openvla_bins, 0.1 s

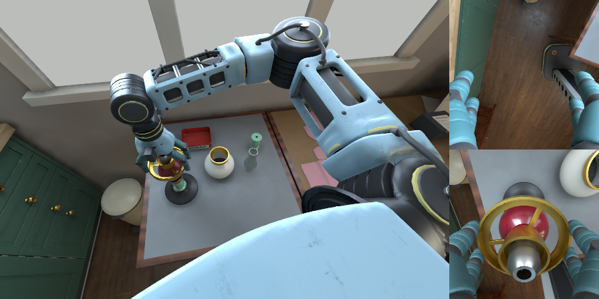R -162 36 483, 0 56 83, 100 -5 3, 97, tips 19 -56 132, 19 57 132, -19 56 132, -19 -57 132. L -519 149 97, 0 56 83, 88 -39 27, 112, tips 19 66 131, 19 -66 131, -19 -66 131, -19 66 131. Base. Head -28 56. Camera 626, 0 -56 -83

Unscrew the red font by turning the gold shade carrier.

128 127 126 128 128 128 238 128 126 129 128 130 129 128 130 129 128 126 129 128 128 128 128 128 128 255 128 128 128 128 128 128 128 128 128 128 128 128 128 128 128 128 128
